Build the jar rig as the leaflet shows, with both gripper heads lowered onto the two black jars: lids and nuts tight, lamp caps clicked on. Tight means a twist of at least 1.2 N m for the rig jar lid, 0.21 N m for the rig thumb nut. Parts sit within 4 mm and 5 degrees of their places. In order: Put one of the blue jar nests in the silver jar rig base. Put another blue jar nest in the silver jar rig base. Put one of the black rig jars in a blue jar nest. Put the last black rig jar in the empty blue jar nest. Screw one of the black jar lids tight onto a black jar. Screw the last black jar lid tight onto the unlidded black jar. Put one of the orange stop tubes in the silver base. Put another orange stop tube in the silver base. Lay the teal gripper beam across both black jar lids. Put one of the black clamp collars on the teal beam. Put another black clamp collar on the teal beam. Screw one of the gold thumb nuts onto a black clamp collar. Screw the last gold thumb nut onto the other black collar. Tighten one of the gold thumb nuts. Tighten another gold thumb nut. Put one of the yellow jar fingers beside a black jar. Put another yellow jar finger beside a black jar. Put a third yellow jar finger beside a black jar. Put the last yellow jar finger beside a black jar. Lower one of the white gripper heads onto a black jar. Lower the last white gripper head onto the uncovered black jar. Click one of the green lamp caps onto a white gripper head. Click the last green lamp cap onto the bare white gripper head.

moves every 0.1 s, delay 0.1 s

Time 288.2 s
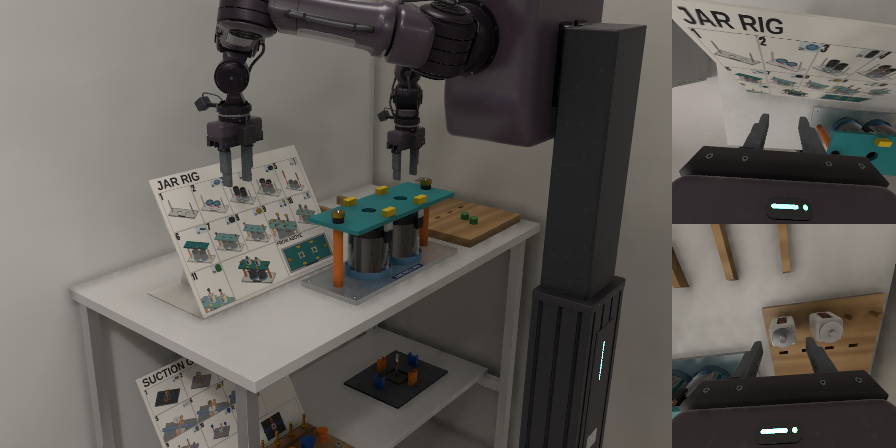C519 R549636732500600500569500573062e608527706 L450606614500600500566500575042e468514544

hold
R500504498500498500500
R500511497500497499500
R501517497500497499500
R501520498
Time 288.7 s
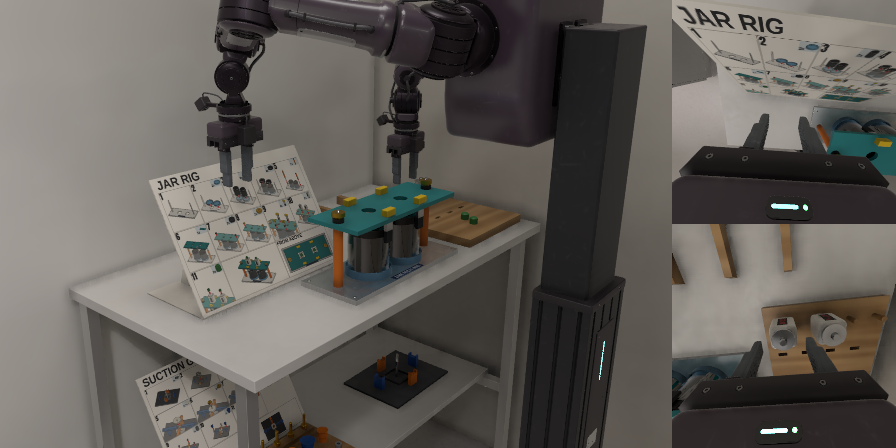C519 R549640731500600500567500574062e606528706 L450606614500600500566500575042e468514544

R501522499
R501522499
R501518499
R501512499
R500505499
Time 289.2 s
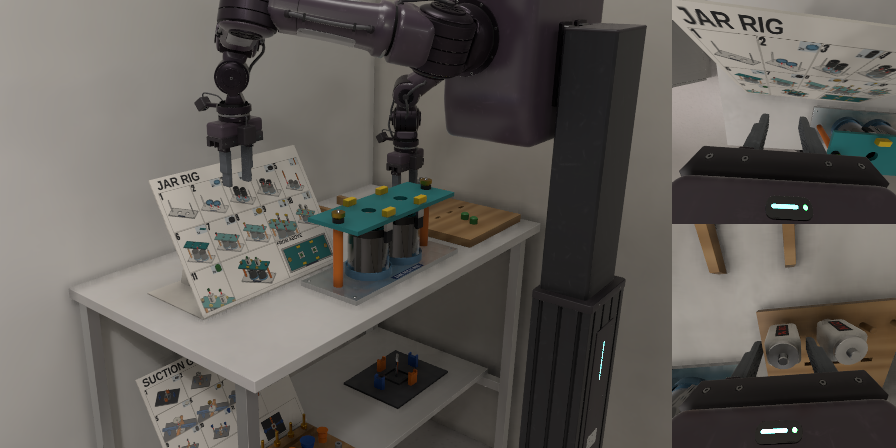C519 R549651731501600500566500575062e602535705 L450606614500600500566500575042e468514544

R500501498
hold
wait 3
R501499499500500500470
hold
hold
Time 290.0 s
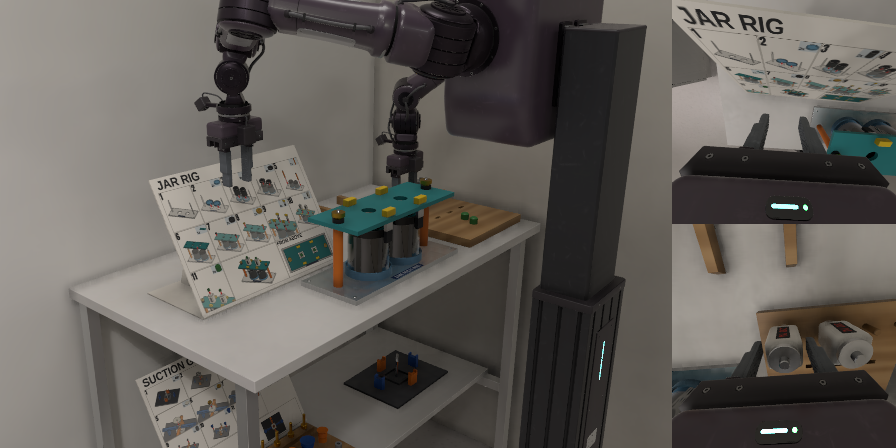C519 R549652731500600500566500575062e602536705 L450606614500600500566500575042e468514544

hold
R501499499
hold
R501495499
R501488499
R499476496e507493501
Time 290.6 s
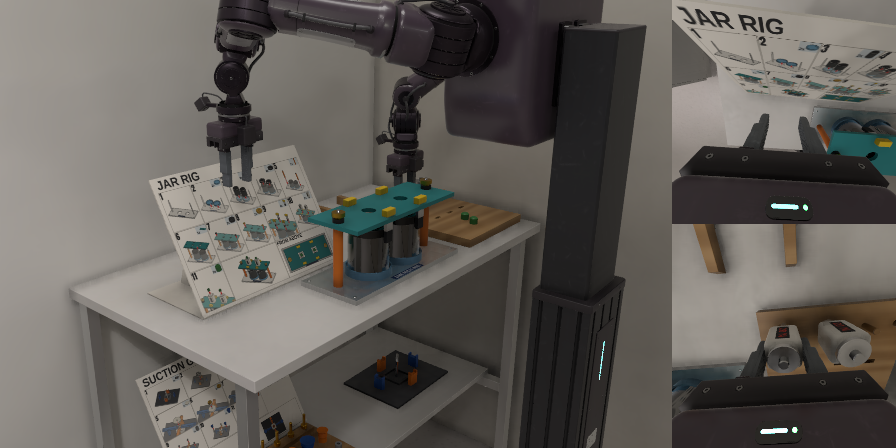C519 R549651731501600500566500575046e602535705 L450606614500600500566500575042e468515544

R497463489
R494459478
R492461468
R489464462
R489465461
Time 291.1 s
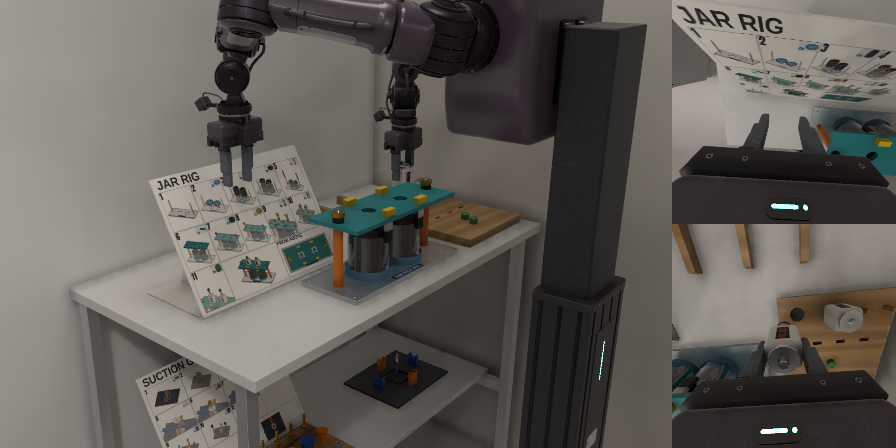C519 R545632721500600500566500575046e609527706 L450606614500600500566500575042e467514544

R489465462e493482498
R489465462e492482498
R489466461e489484497
R488467460e485485496
R488471458e483483495
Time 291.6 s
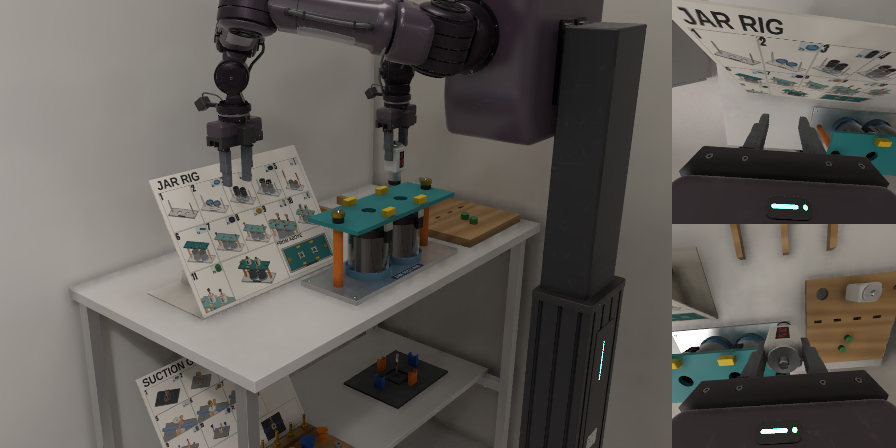C519 R539616702500600500566500575046e608518706 L450606614500600500566500575042e467514545

R487474455e478477492
R487479454e474480490
R486483453e471486489
R486489451e468485486
R486493450e466487484
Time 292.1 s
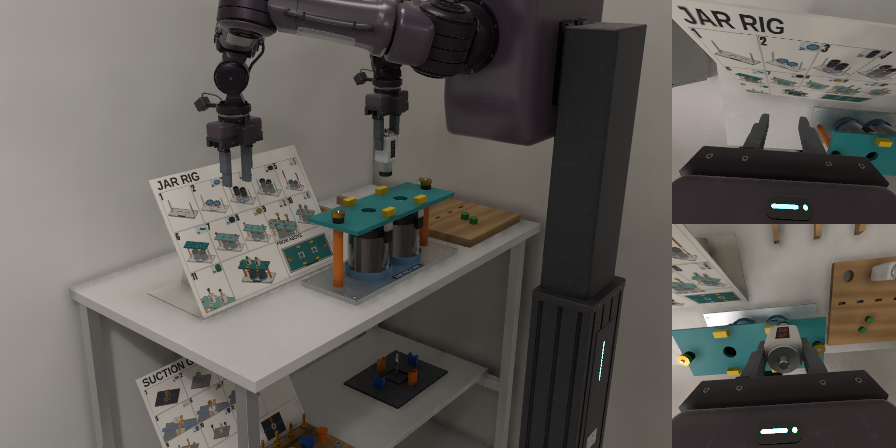C519 R530602675501600500566500575046e596508701 L450606613500600500566500575042e467514545

R486497451e465495483
R486499450e464501482
R486501451e464504481
R486501452e465504478
R490504462
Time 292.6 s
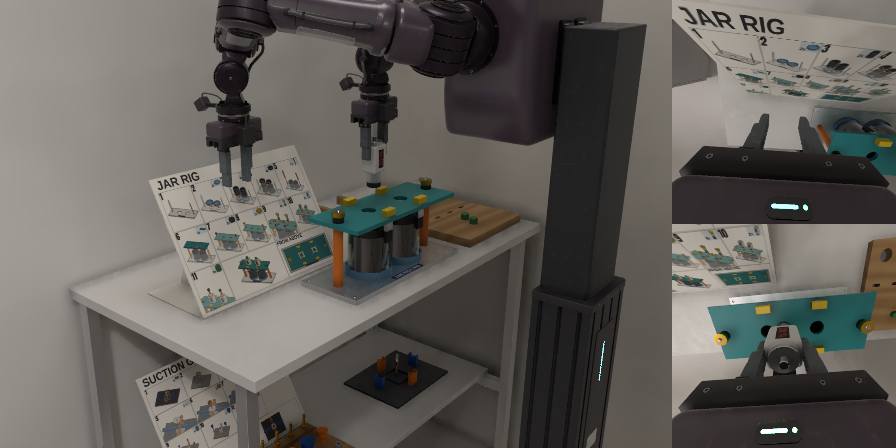C519 R521602647501600500566499575046e577505692 L449606613500600500566500575042e467514545

R496508479
R499508492
hold
hold
hold
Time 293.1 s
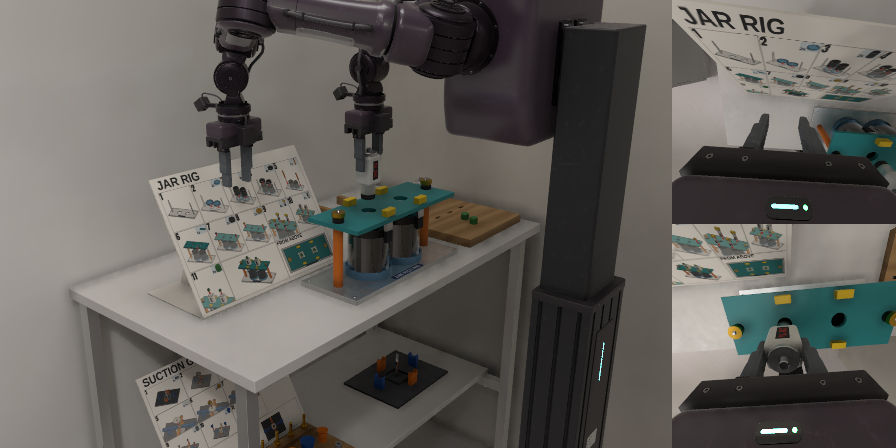C519 R518605639501600500566500575046e568508686 L449606613500600500566500575042e467514545

hold
hold
R502499500
hold
hold
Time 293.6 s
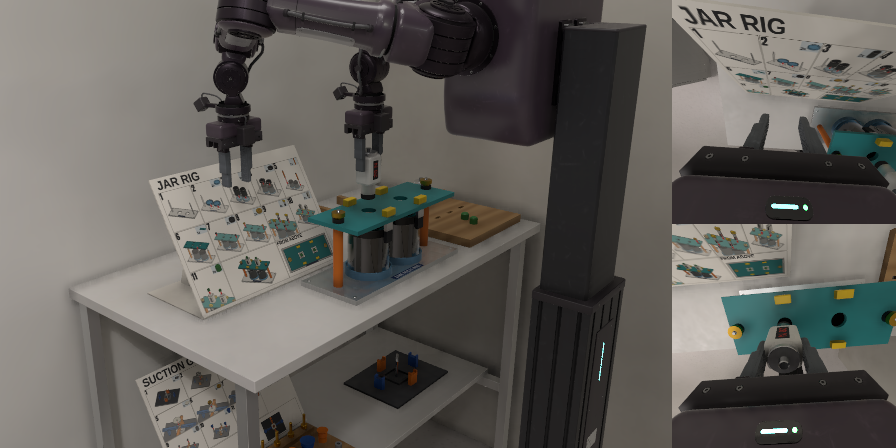C519 R518605639501600500566500575046e568508686 L449606613500600500566500575042e467514544

hold
hold
R502506500
R502512500
R503514500
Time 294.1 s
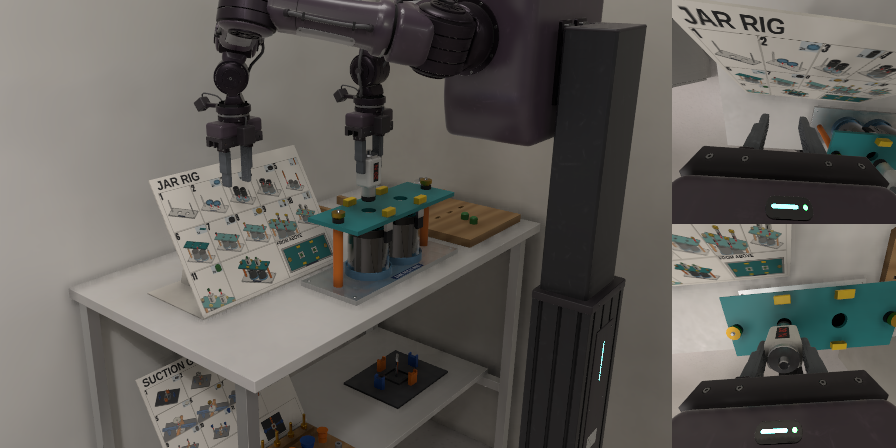C519 R519608639501600500566500575046e568509686 L449606613500600500566500575042e467514545

R503512501
R502509500
R502507500
R502503500
hold
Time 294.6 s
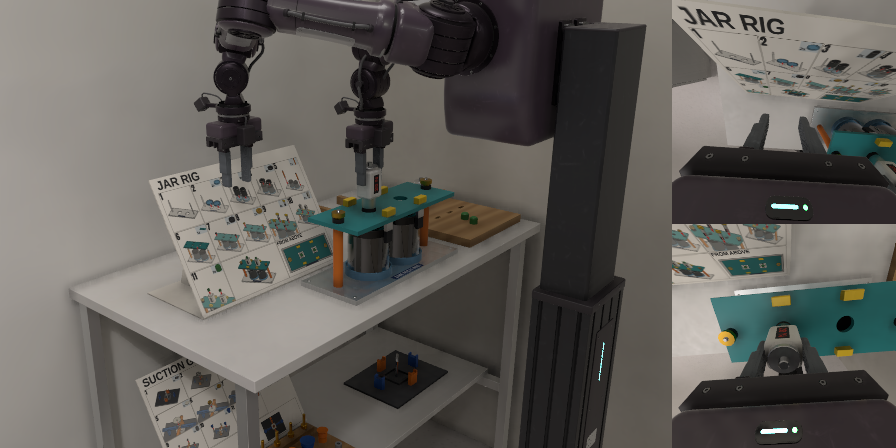C519 R519614639501600500566500575046e566513686 L449606613500600500566500575042e467514545

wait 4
R502499501
hold
hold
R502503500
R502507500
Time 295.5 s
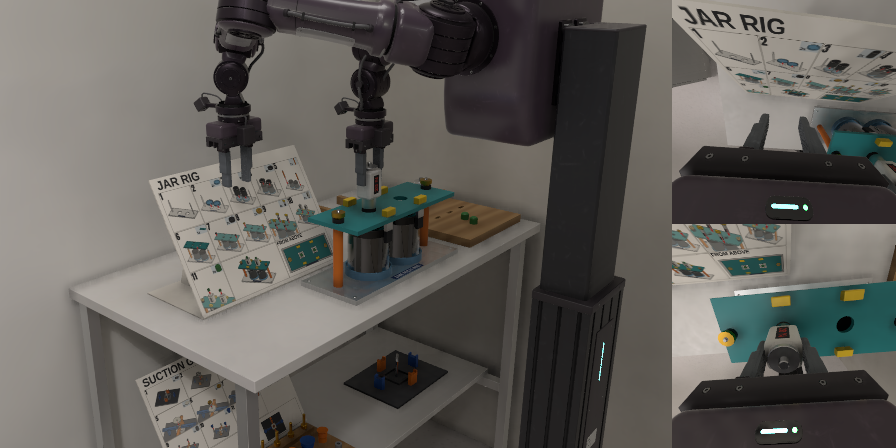C519 R519614639500600500566500575046e567513687 L449606613500600500566500575042e467514545

R502511500
R502512500
R502509500
R502505500
R502502500
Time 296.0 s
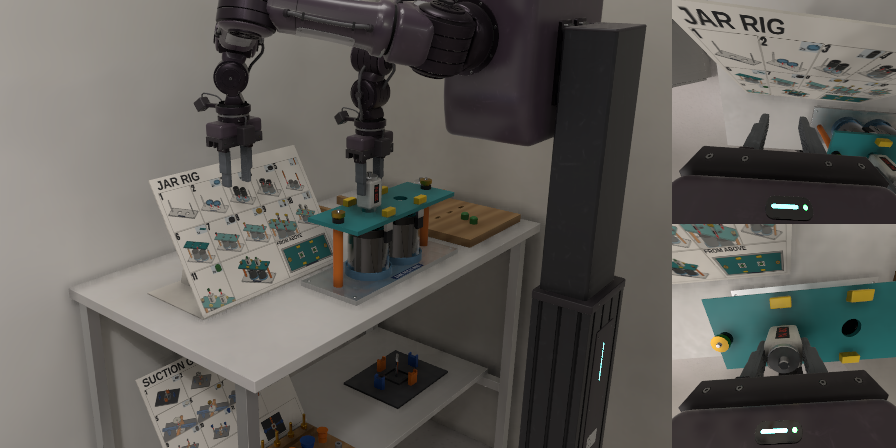C519 R519619639501600500566500575046e565516686 L449606613500600500566500575042e467514545

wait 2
R502499501500500500515
R502499501500500500514
hold
R502499500
hold
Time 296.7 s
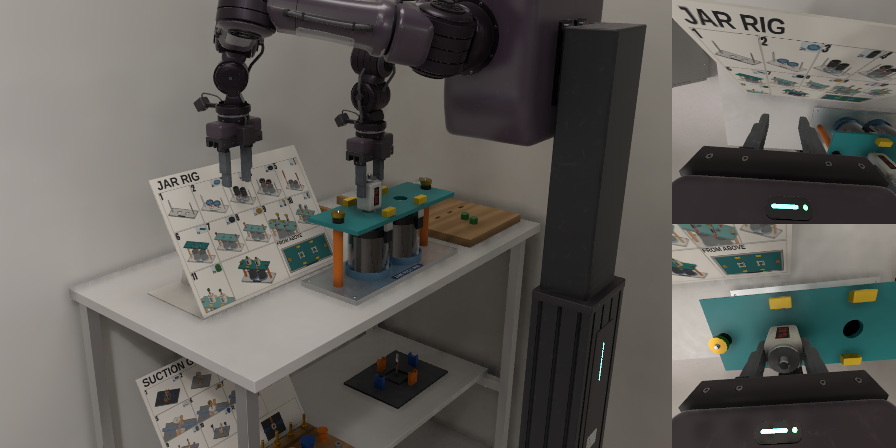C519 R519620639500600500566500575047e565517686 L449606613500600500566500575042e467514545

hold
R501498500
R501491500
R502482501
R503469504e508480502
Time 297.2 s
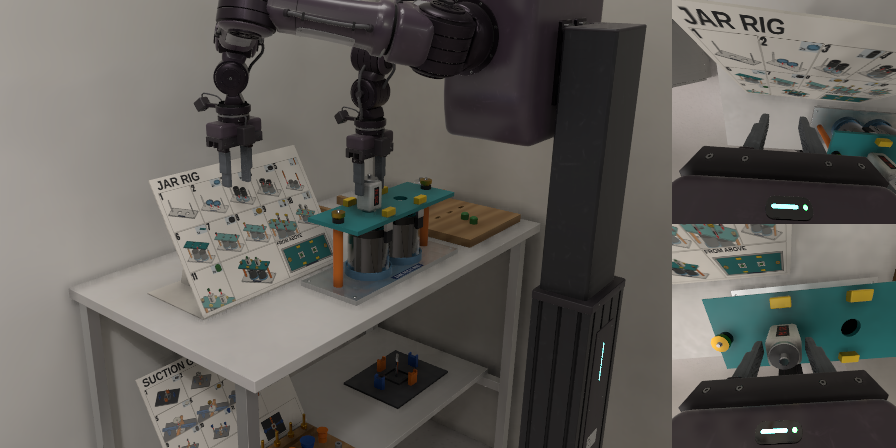C519 R519617639500600500566500575060e566516686 L449606613500600500566500575042e467514545

R505461509500500500503
R511470524
R517485539
R520496548500501501500
R520502550
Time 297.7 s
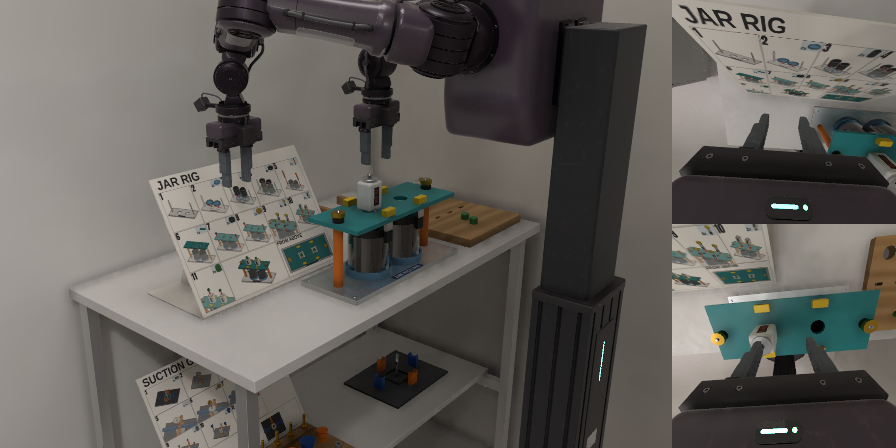C519 R524604652500600500566500575063e577507692 L449606613500600500566500575042e467514545

R520506550e534501516
R520508548e532502513
R519510547e530505511
R519512546e527507509
R519514547e525508508
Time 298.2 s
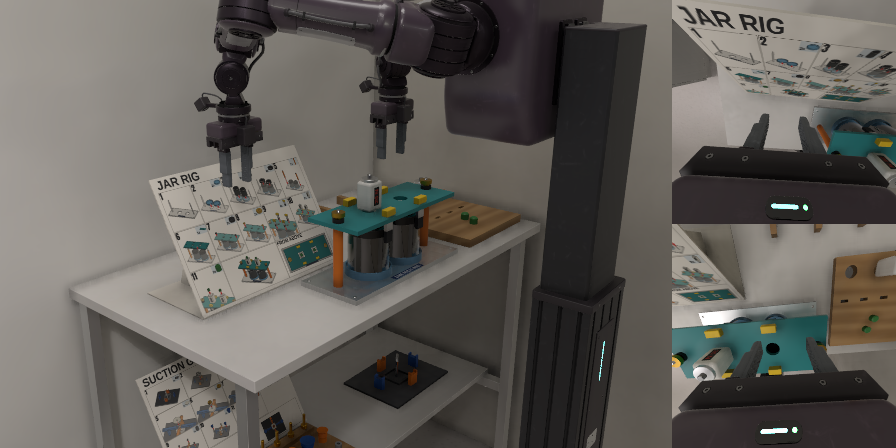C519 R535608680499600500567501575063e598508702 L450606613500600500566500575042e467514545

R519516546e521509506
R519517546e518510505
R518516546e517516505
R518516546501501500500e516518505
R519517545e513519504
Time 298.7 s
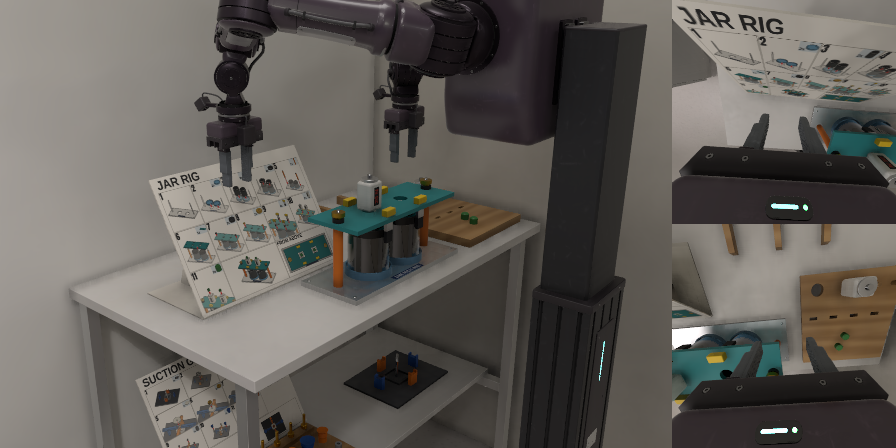C519 R544617703500600500567501575063e611514705 L450606614500600500566500575042e467514545

R518517545e508515502
R518517546e502512501
R518515546e499511501
R518516545e499516502
R518516543
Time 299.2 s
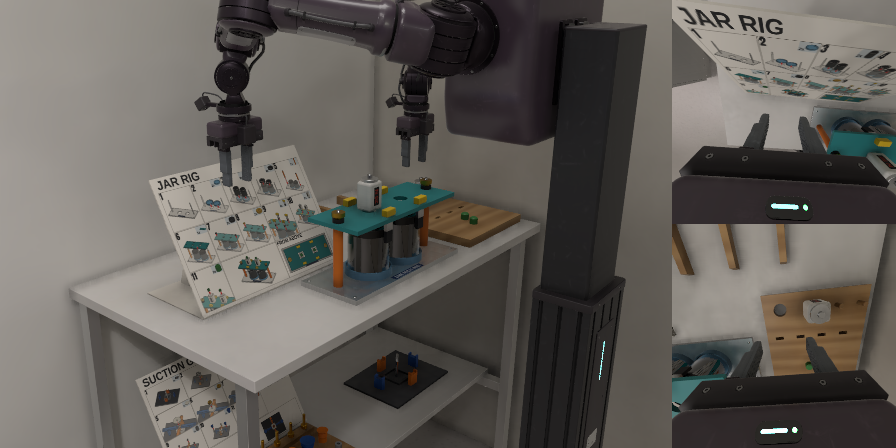C519 R555627732500600500567500574063e617521706 L450606614500600500566500575042e467514544

R517516540
R510515526
R505513511
R502507502
hold
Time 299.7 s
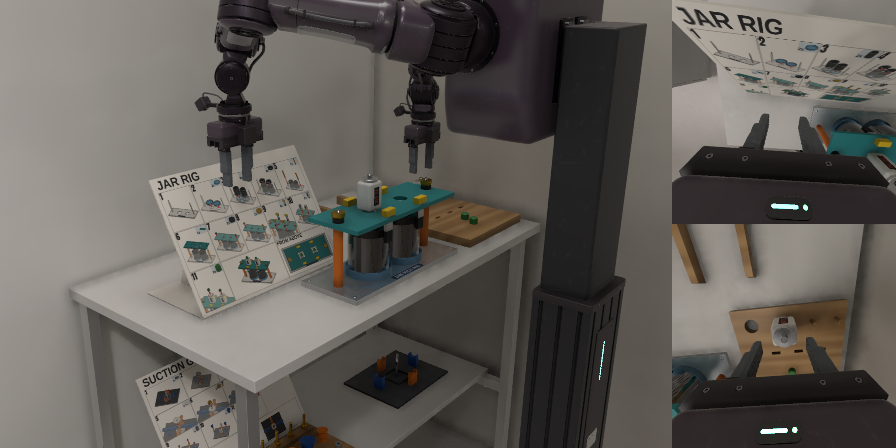C519 R561636747500600500567500574063e614528707 L450606614500600500566500575042e467514545

hold
R501499498500501500500
hold
hold
R500499499
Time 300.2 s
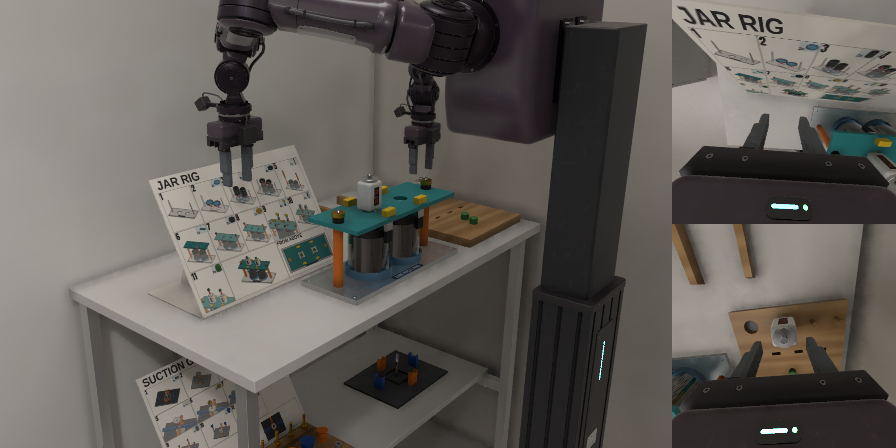C519 R561636747500600500568500573063e613528707 L450606614500600500566500575042e467514545

hold
R501502498500499500500
R502507497500498500500
R502513498500498500500e494513499
R502518499e492516499
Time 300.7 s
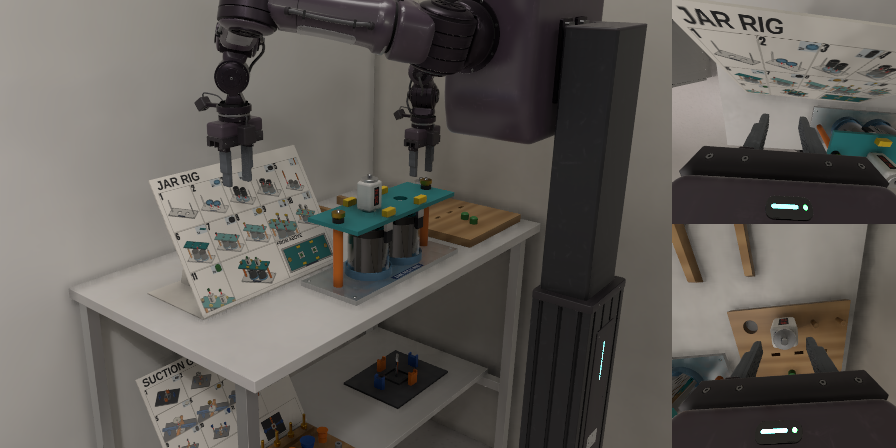C519 R562639746500600500566500575063e613529707 L450606614500600500566500575042e467514545

R502522498500499500500e490516498
R501522498
R501519499
R500515499
R500509499
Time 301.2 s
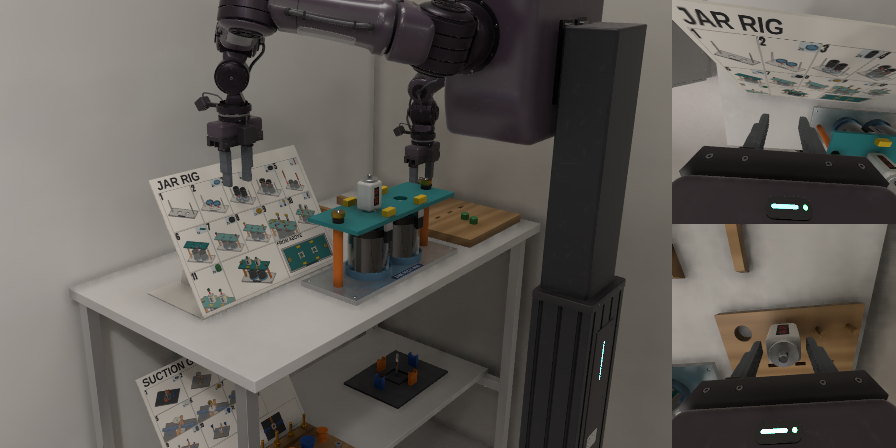C519 R562650746500600500566500576063e610537706 L450606614500600500566500575042e467514544

R500503498
hold
hold
R501499499
R501499499500500500469
hold
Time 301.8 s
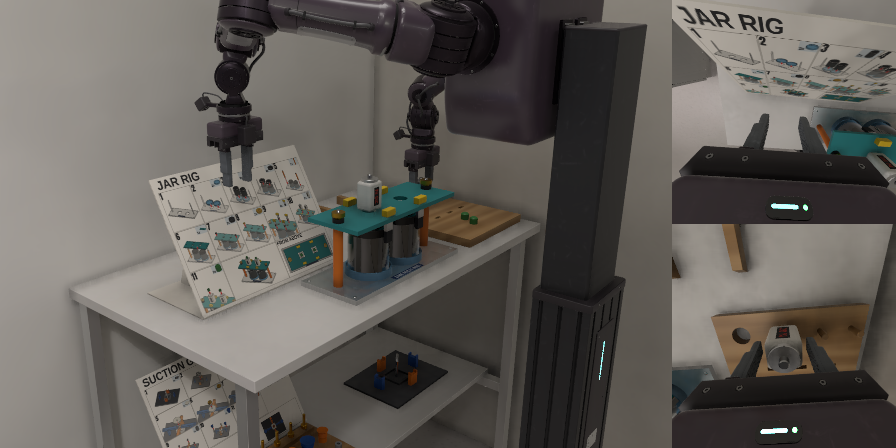C519 R562652746500600500565500576063e609539706 L450606614500600500566500575042e467514544

hold
hold
hold
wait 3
R501495499
R501487499
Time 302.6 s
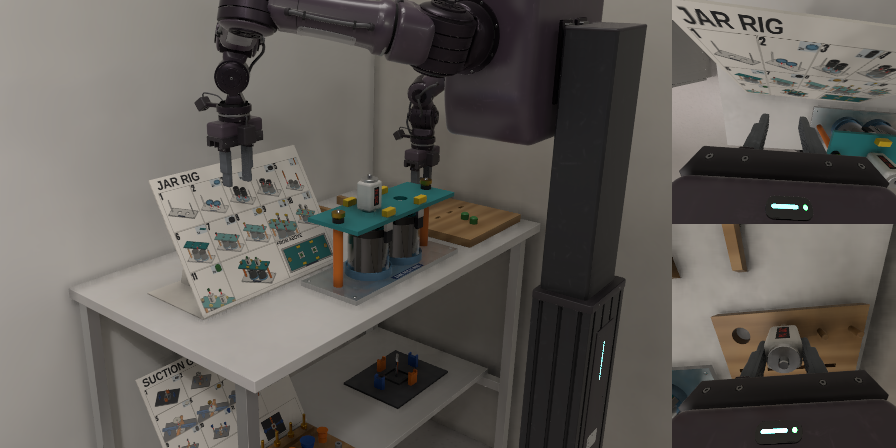C519 R562652746500600500565500576046e609539706 L450606614500600500566500575042e467514544

R499475496
R498463490
R496460479
R493464467
R490467460
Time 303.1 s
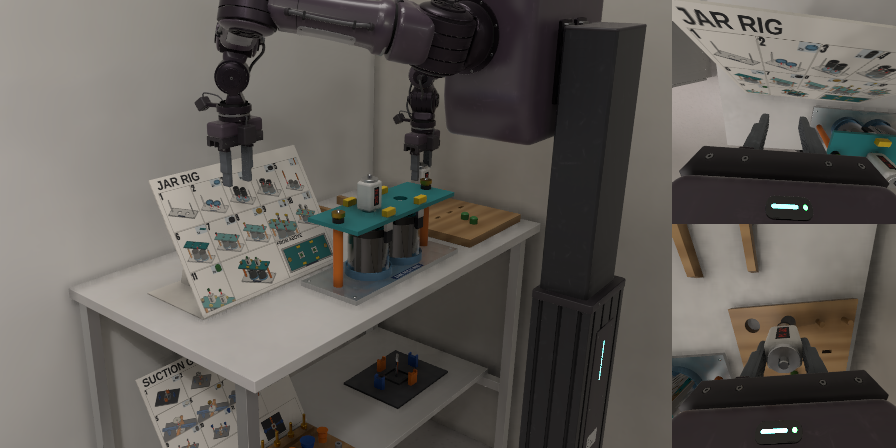C519 R561640744499600500566500576046e616531707 L450606614500600500566500575042e467514544

R490468458
R490468458
R490469458e498487499
R489470457
R489472455
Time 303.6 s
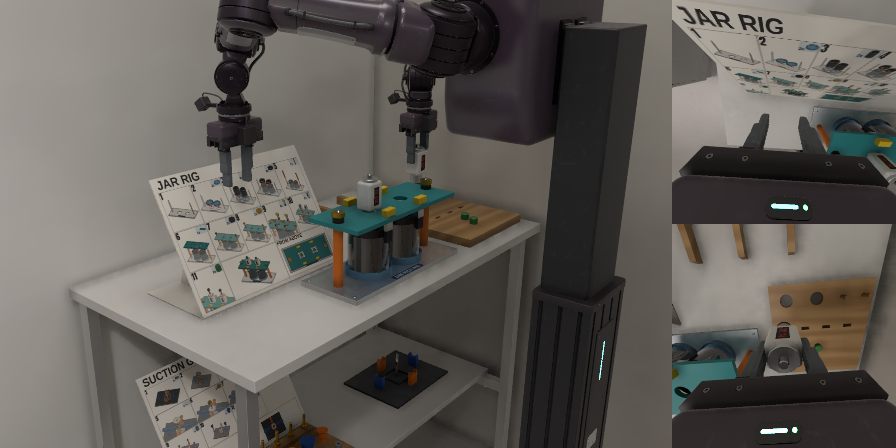C519 R555621720500600500565500576046e622524706 L450606614500600500566500575042e467514545

R489475454e487488499
R488478453e483482499
R488481452e476479497
R488485450e474482497
R488488450e471488496
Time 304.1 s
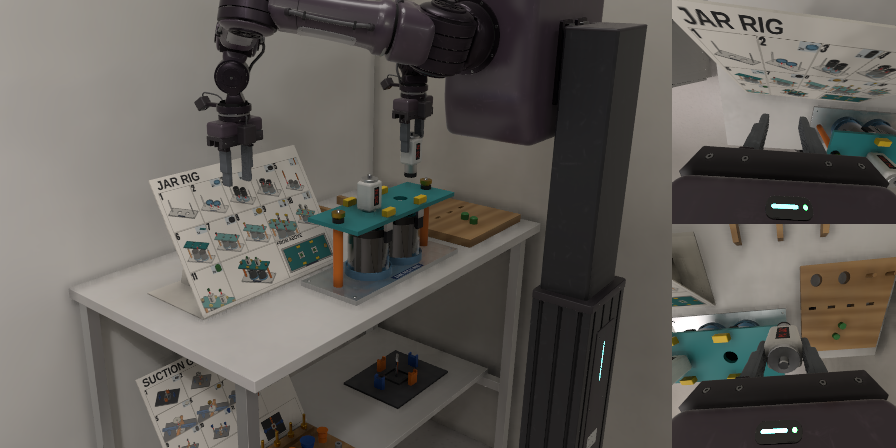C519 R548609698500600500566500576046e617515706 L450606614500600500566500575042e467514545

R488489450e469485494
R489490451e466484491
R489491452
R491496461
R495504477
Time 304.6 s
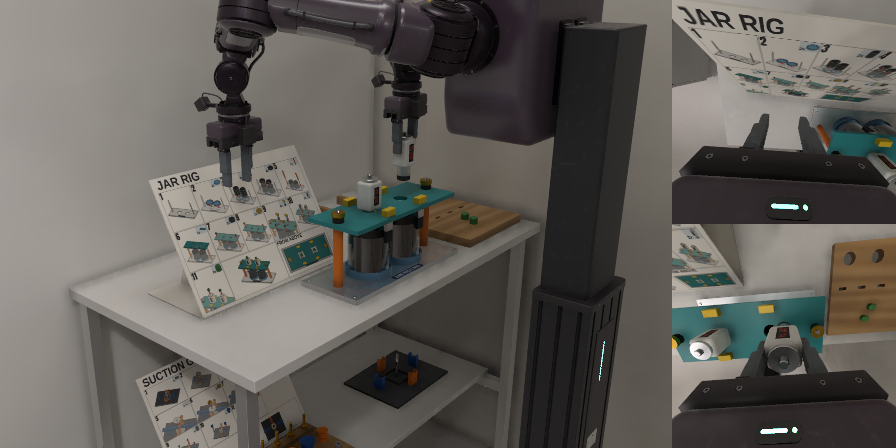C519 R540603668500600500565500576046e600507702 L450606613500600500566500575042e467514545

R499507491
hold
R502500500
hold
hold
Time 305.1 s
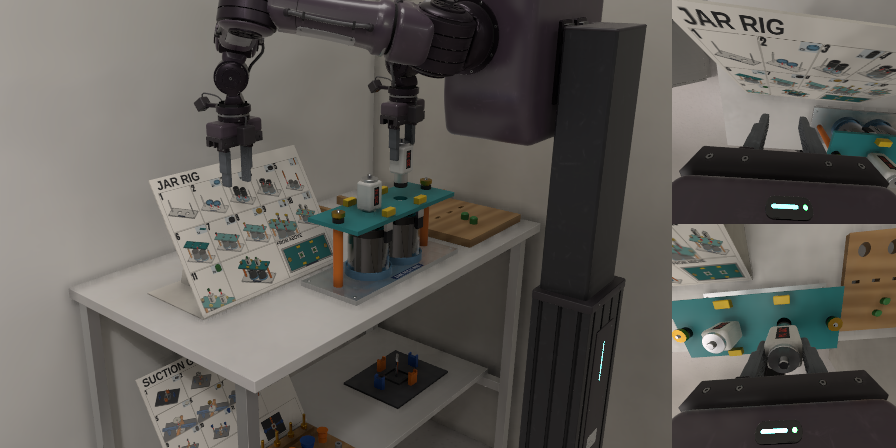C519 R539605662500600500566500576046e595509701 L450606614500600500566500575042e467514545

hold
hold
hold
R501499500
hold
R501499499
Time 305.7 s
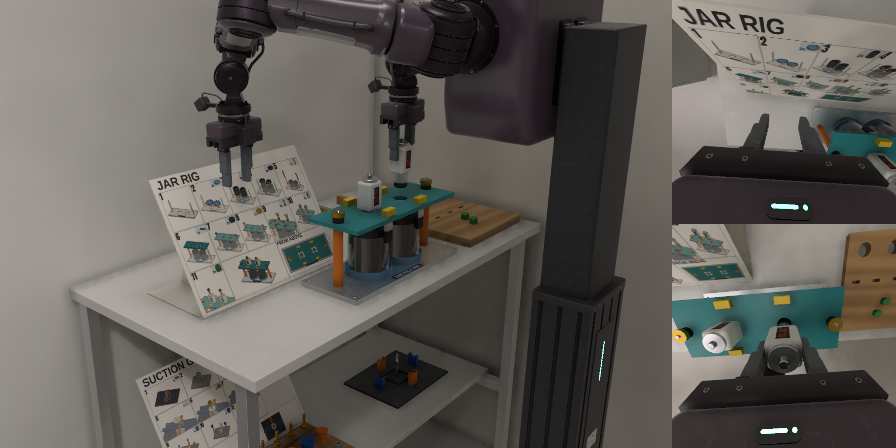C519 R539605662500600500565500576046e595509701 L449606613500600500566500575042e467514545

hold
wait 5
R502505500
R502512500500501500500
R501514500
R501512500
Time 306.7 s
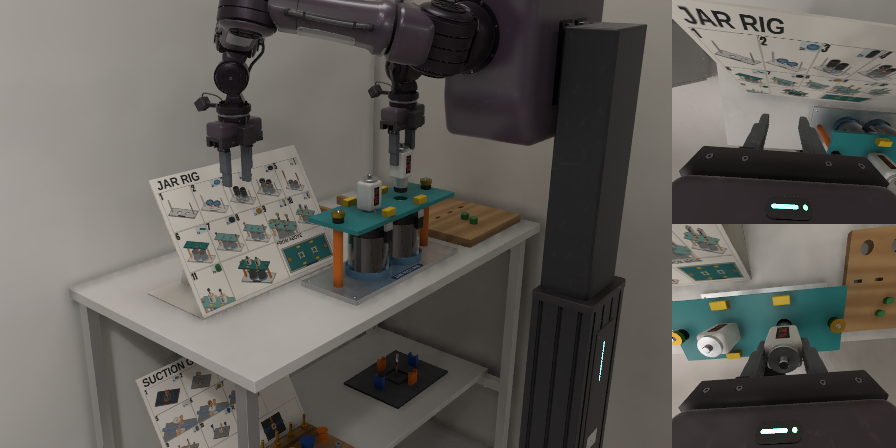C519 R539608662500600500566500575046e594510701 L450606613500600500566500575042e467514545

R502510500
R502507499
R501503500
hold
hold
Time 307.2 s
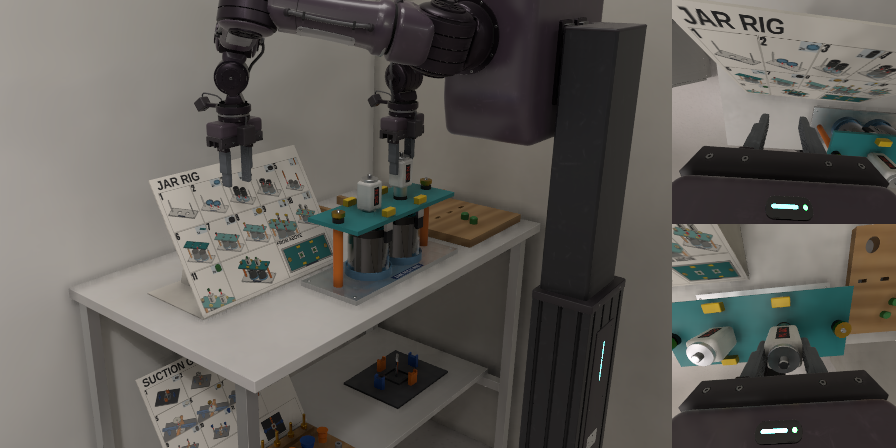C519 R539614662500600500566500575046e593513702 L450606613500600500566500575042e467514545

R501503499
R501507499
R502510500
R502511500
R501509500
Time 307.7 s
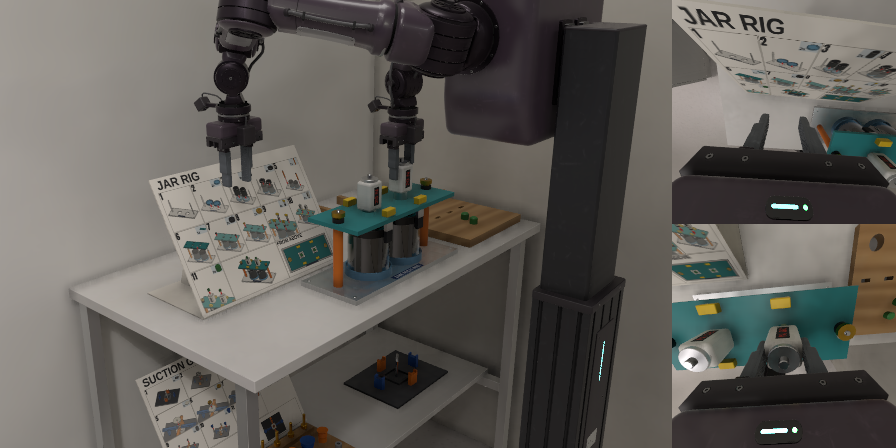C519 R539617662500600500566500575046e592515702 L449606613500600500566500575042e467514545

R501506499
R501502499
hold
hold
R502500500500500500514
hold
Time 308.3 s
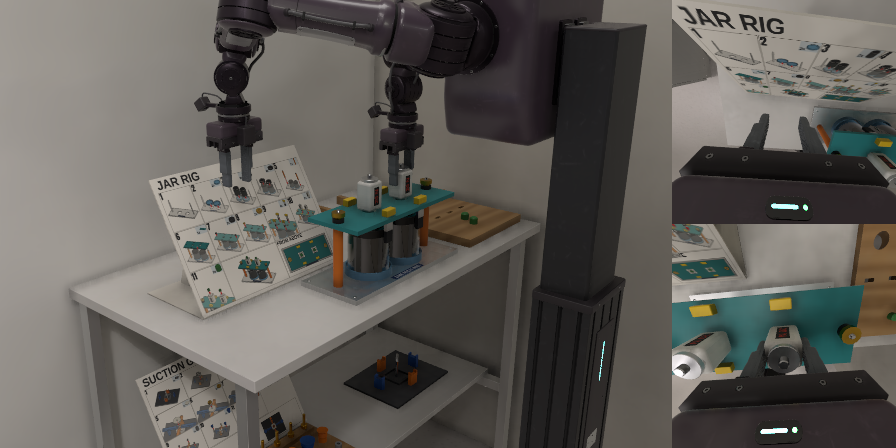C519 R539620662500600500566500575046e591517702 L450606613500600500566500575042e467514545

R501499500
hold
hold
hold
R501495499
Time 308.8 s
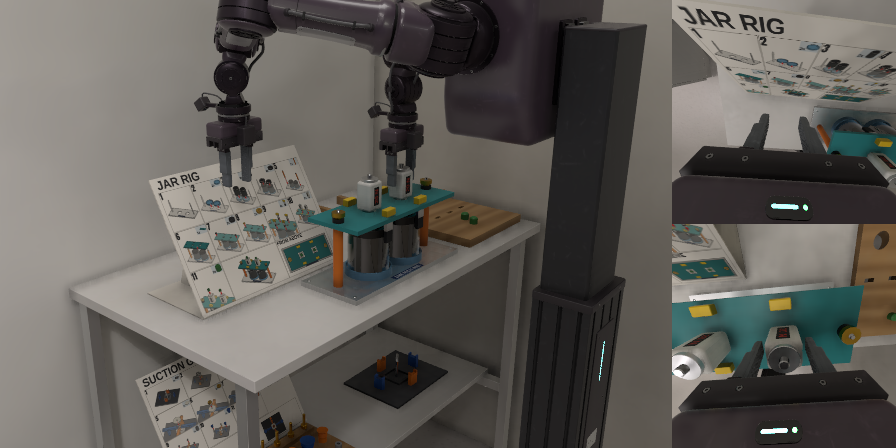C519 R539620662500600500566500575060e591517702 L450606613500600500566500575042e467514545

R501488500e501492499
R502475500e504484498
R503461500
R510462508500500500478
R524476521
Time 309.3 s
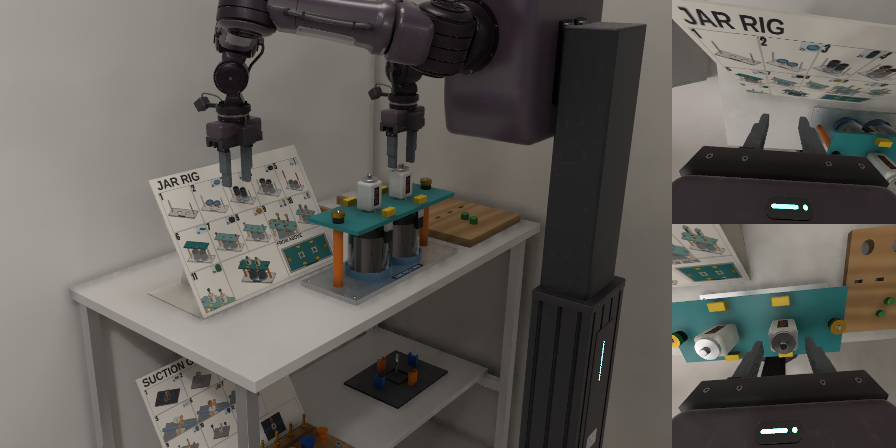C519 R539607662499600500566500575060e594511702 L449606613500600500566500575042e467514545

R534492531
R538504536
R537514536501500500500e545510504
R535522533
R532527529
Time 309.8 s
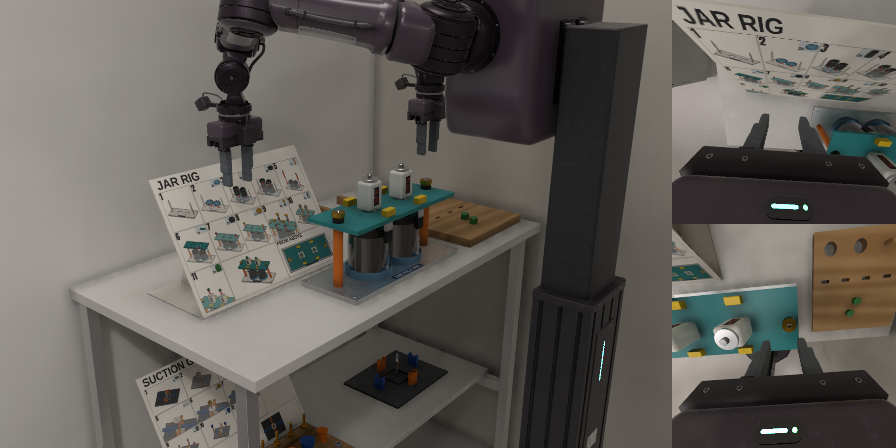C519 R557608680499600500566500575038e619511705 L450606614500600500566500575042e467514545

R530532527
R529534527
R528533527e528525495
R529533527e526525494
R530534527e522520493 Le500499503
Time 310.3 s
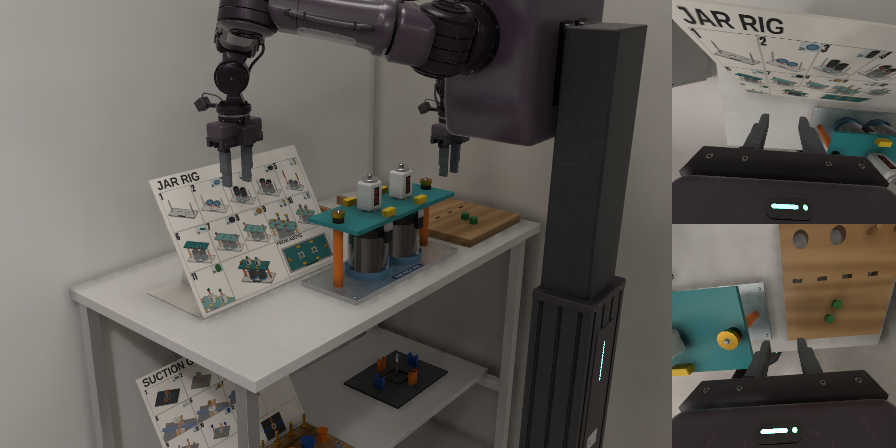C519 R574626695500600500566500575038e639523703 L450606613500600500566500575042e467514545

R529533527e517513494
R529533526e511510495 Le499502503
R527532526e509510495
R527532525e503508498
R521528520e498508500
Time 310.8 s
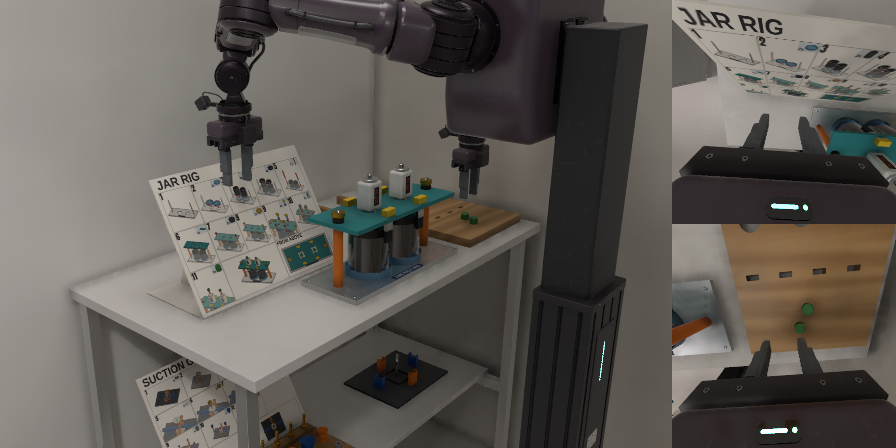C519 R590645711500600500566500575038e649531699 L450606614500600500566500575042e467514545

R511520511
R504513503
R501505499
hold
hold
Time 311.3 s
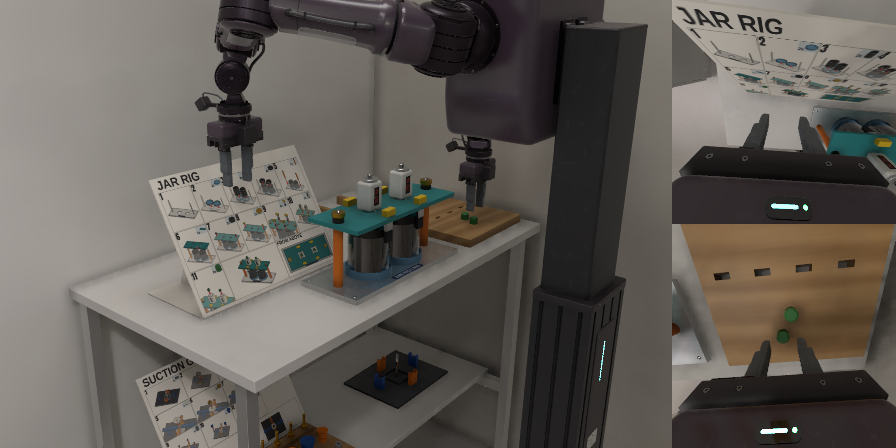C519 R594654715500600500566500575038e648533699 L450606614500600500566500575042e467514545

hold
hold
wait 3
R499498498
hold
R500499499
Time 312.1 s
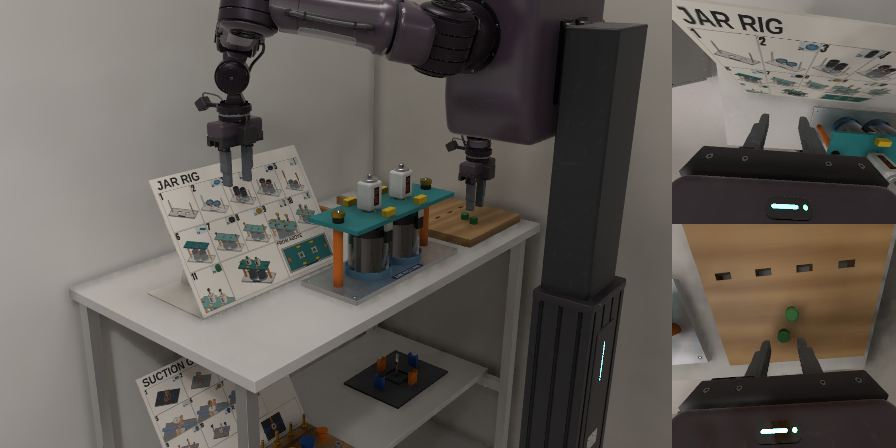C519 R594653715500600500566500575038e648533699 L450606614500600500566500575042e467514545

hold
R501500499
R500504499
R500509499
R500515499500500499500
R500519499
R499517499e489511503
